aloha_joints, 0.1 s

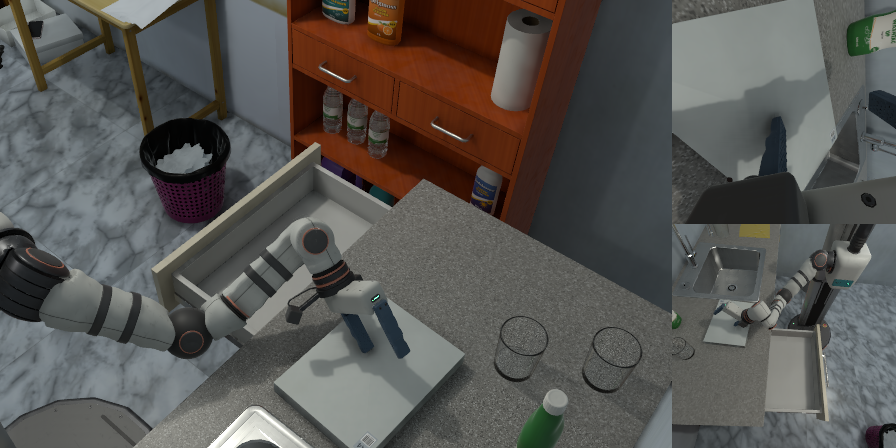R joints 40 41 74 -11 -107 -21, 404 -583 956, -10 -68 -73, -11 -72 69, 96. Torso joints 689. Camera -204 -977 2035, 54 42 -73, 63 -78 2
[0.693, 0.719, 1.291, -0.199, -1.870, -0.371, 1.00, 0.689]

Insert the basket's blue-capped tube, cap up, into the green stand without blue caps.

[0.745, 0.623, 1.256, -0.287, -1.880, -0.374, 1.00, 0.688]
